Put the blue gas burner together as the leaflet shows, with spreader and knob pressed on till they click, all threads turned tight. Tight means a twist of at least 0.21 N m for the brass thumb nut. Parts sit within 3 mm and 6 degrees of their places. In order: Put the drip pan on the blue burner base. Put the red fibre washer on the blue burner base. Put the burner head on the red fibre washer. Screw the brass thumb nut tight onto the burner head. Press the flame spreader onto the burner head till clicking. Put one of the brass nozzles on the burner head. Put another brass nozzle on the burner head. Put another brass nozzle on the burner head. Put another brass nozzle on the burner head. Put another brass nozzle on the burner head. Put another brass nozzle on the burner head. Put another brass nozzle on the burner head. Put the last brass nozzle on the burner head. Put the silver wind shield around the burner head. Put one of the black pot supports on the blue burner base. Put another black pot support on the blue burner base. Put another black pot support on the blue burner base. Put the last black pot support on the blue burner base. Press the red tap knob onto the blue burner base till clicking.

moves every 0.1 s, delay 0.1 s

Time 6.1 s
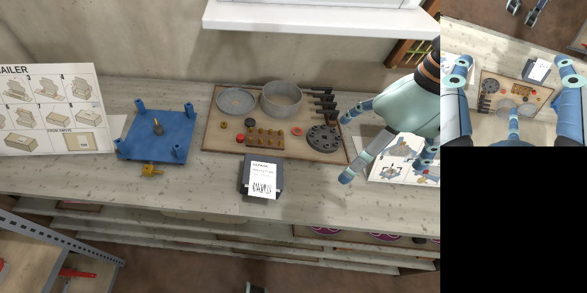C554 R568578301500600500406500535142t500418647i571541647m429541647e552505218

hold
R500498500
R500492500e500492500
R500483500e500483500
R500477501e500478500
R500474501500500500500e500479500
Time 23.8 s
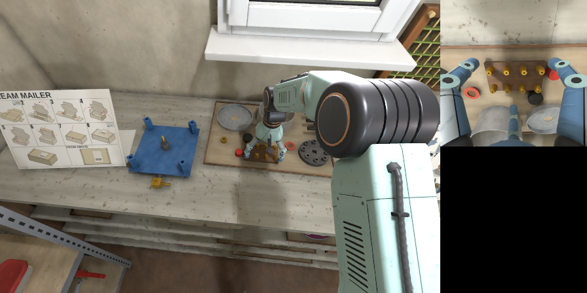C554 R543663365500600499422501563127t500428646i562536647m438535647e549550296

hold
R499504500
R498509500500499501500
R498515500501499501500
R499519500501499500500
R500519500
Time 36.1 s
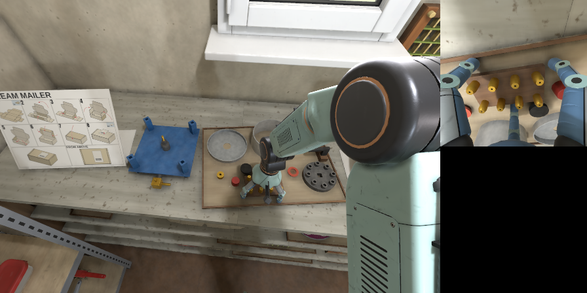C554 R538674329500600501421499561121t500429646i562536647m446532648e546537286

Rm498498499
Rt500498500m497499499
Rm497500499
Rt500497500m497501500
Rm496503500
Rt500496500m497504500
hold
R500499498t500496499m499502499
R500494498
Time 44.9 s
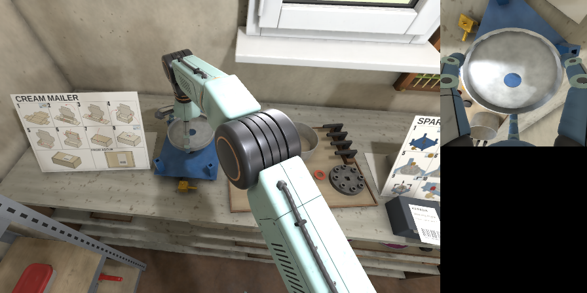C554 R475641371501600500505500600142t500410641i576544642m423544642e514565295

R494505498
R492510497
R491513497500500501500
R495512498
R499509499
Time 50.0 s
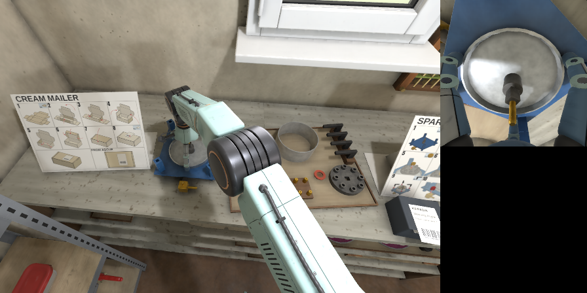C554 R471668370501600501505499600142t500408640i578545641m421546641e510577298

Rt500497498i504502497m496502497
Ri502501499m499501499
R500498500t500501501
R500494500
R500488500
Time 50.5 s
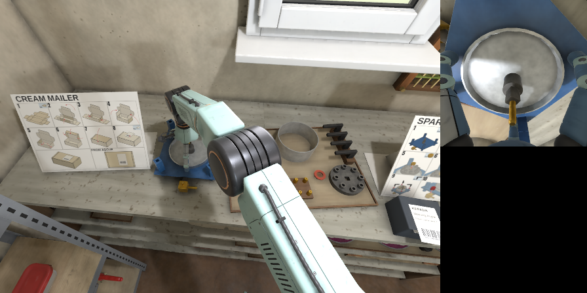C554 R471667370501600501505499600142t500403636i584548637m417548637e510577298

R500483500m499500500
R501477500500500499500
R502471500
R505466499500499500500t500511507i491495507m509495507
R510463498t500511508m510494508
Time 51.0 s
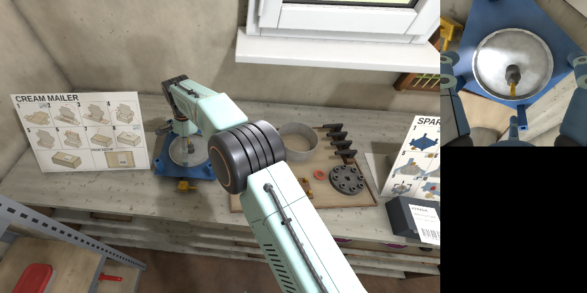C554 R472655370501600501505499600142t500404637i583548637m416549637e512568296

R518463496500499500500t500511507i491495507m510494507
R525466495500498500500t500509504i491495505m510494505
R531472494t500508502i491494503m510494503
R536478493499499500500t500507501i491495502
R539485492499498500500t500504500i488493501m513493501
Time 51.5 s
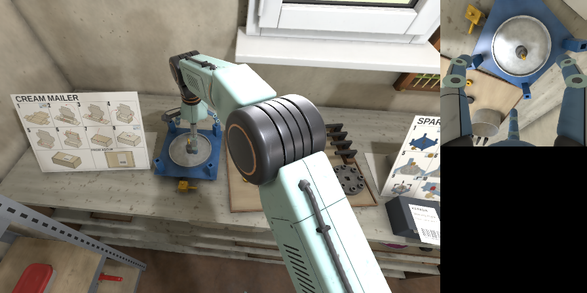C554 R483638367501600502502498600142t500419646i571541646m430540646e519553292

R542490492t500504500i489494500m512493500
R543494491499498499500t500507500i489494500m511494500
R543498491t500510500i490494500m511494500
R543500492500498500500t500510500i489494500m511493500
R543501491500498500500t500509500i489494500m511493500
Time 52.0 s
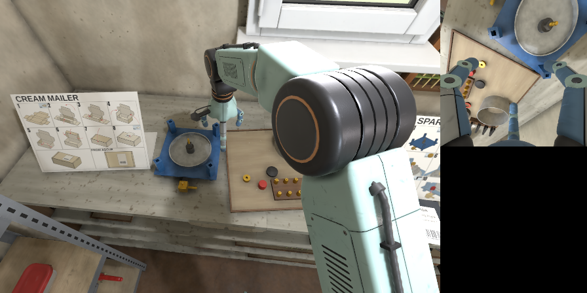C554 R505633362501600501499499600115t500429647i555532646m446531646e532540286

R543501491t500508500i489494500m511494500
R544501491500498499500t500508500i489494500m511494500
R544501491t500509500i490494500m511494500
R543501491499498500500t500510500i490494500m510494500
R542501492499498500500t500510500i491495500m504498500
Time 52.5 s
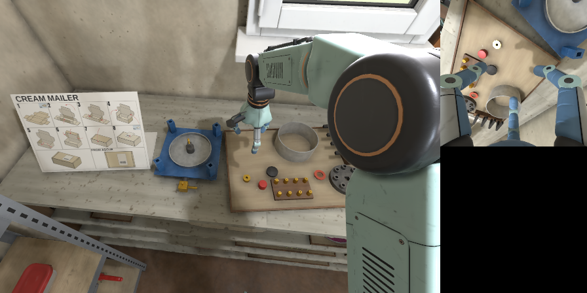C554 R532634356501600501495499600078t500445647i537522646m464521646e546531280

R543501492t500510500i496497500m504498500
R543501491500498499500t500512500i497498500m503498500
R543501490t500512500
R544501491500498500500t500502499i495497499m504497499
R544501492500498500500t500508498i487492496m513492496
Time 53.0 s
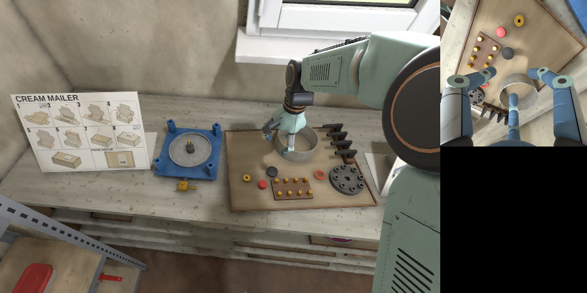C554 R553635352501600500492500600058t500460647i531518647m469518646e553528277

R543504491t500504499i496498499m504498499
R542506491500499499500t500513497i489494496m511494496
R542509491500498499500t500500501i507504502m493504502
R540514492500498500500
R537520492499498500500i509505503m491505503
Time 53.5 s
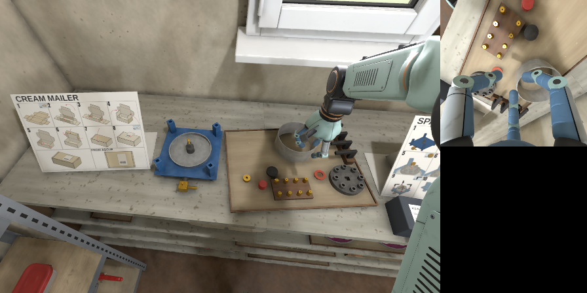C554 R579638346500600501488499599041t500469645i523513645m476513644e566528276

R533526493t500498501
R528530494500499499500
R522533495
R514532497500499500500
R508530498500498500500
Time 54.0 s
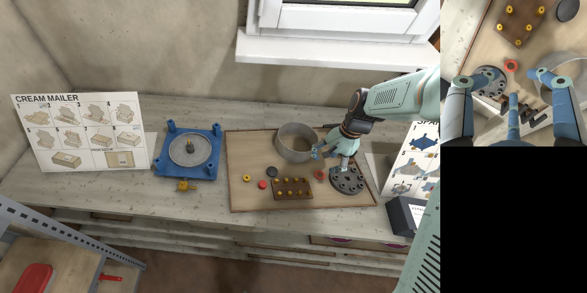C554 R593652343500600500486500599053t500465647i530517647m470517646e572534280

R504526499
R502521500
R501517500
R500511500
R500506500
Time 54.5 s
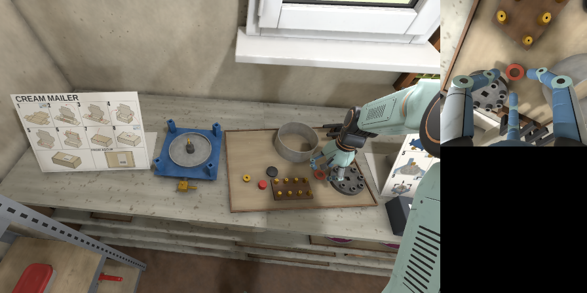C554 R596666342500600500484500599053t500465647i530517647m470517646e576542286

hold
R500500500
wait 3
R499503501
R498506501
R498510501
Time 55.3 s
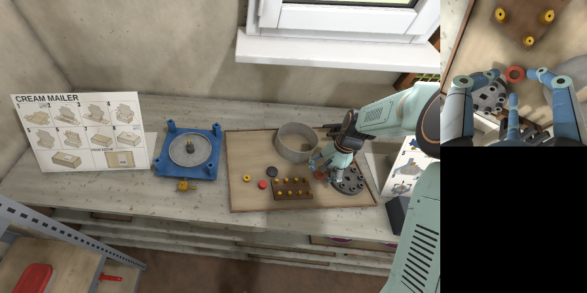C554 R595668343500600500484500599053t500465647i530517647m470517646e576543287

R499513501
R500512501
R500509500t500501500i499500500m501500500
R500507499t500504499i495497499m505497499
R500504500t500501500i499500500m501500500
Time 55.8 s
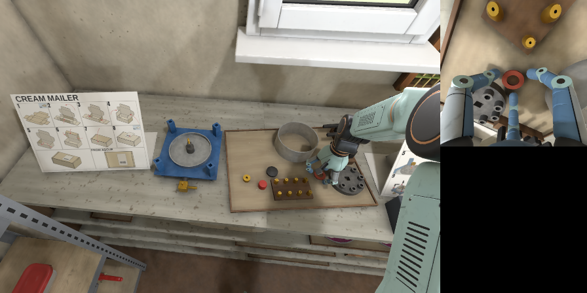C554 R595673343500600500484500599053t500465647i530517647m470517646e576546289

R500502500t500504499i495497499m504497499
Rt500500501i501500500m499500500
R500500500
Rt500504501i497498501m503499501
Rt500505500
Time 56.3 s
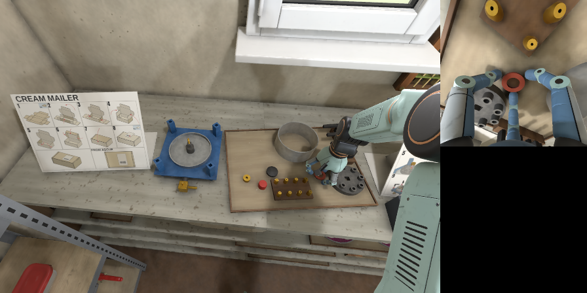C554 R595674343500600500484500599047t500468647i527515646m473515646e577547289

Rt500506499i496498500
Rt500506500i495497500m504497500
Rt500505500i495497500m505497500
Rt500501499i498499499m502498499
Rt500504498i494496497m507496497
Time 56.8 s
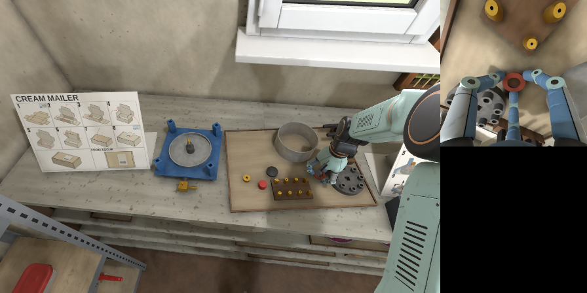C554 R595674343500600500484500599038t500474647i523513648m476514648e577547289

Rt500507496i490494495m511494495
Rt500509497i489494495m512494495
hold
hold
R499493500t500508497
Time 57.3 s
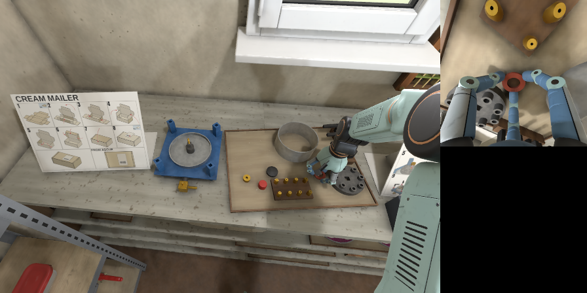C554 R595674343500600500484500599036t500474646i522513646m477513646e577547289

R498485500
R493475501
R486468503
R472464507
R459465509500500500500
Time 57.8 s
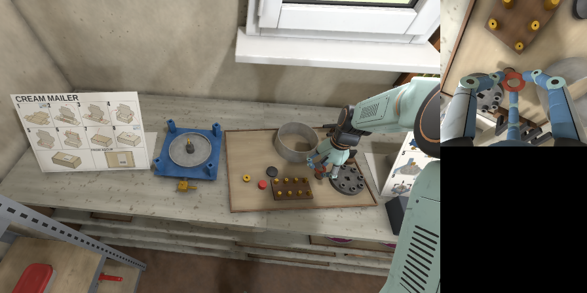C554 R590662344500600500484500599036t500475646i522513646m477514646e573541285

R450471510
R445476511
R443482512
R442486512
R441489513
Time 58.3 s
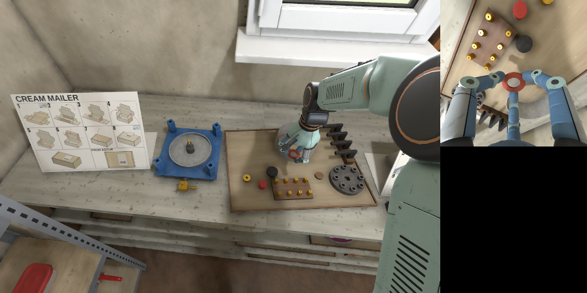C554 R558647351501600500484500599036t500475646i522513646m477514646e556533282

R441491512
R440493512
R440495512
R440497512
R440497513
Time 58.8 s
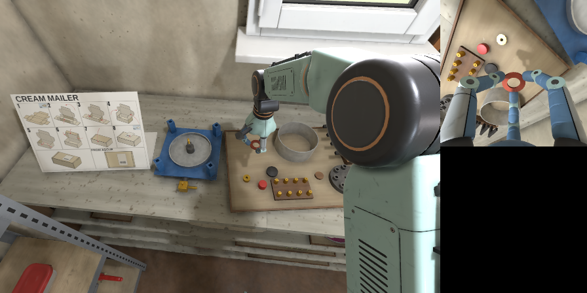C554 R529644357501600500484500599036t500475646i522513646m477514646e544536285

R440497512
R441498512
R440499512i490494496m510493496
R441500512
R443502511
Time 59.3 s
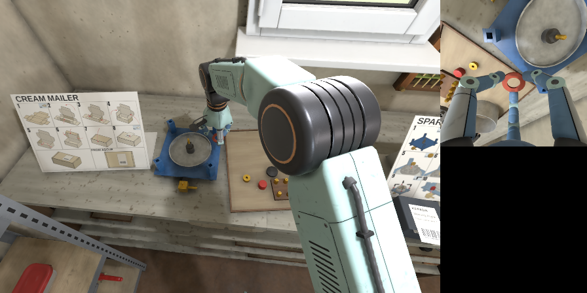C554 R493642365501600500484500599036t500475646i522513646m477513646e524549291

R448505510
R459508508
R469510506
R482511504
R493512502
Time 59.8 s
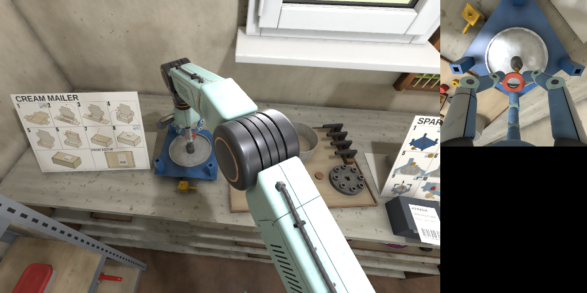C554 R472647369501600500484500599036t500475646i522513646m477513646e512566295

R499507501
hold
R500500500
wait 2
R500501500
R499502500
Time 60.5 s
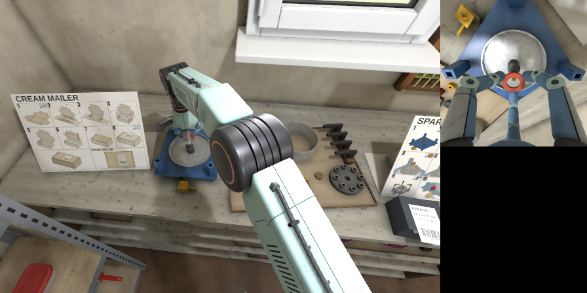C554 R472649369500600500484500599036t500475646i522513646m477513646e512567295

R499504500
R499505500
R500505500
R500505500
R500505500
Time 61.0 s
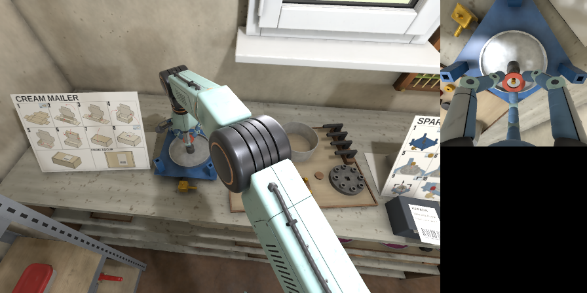C554 R471651369500600500484500599036t500475646i522513646m477513646e512568296

R500505500
R500505500
R500505500
R500505500
R500506500
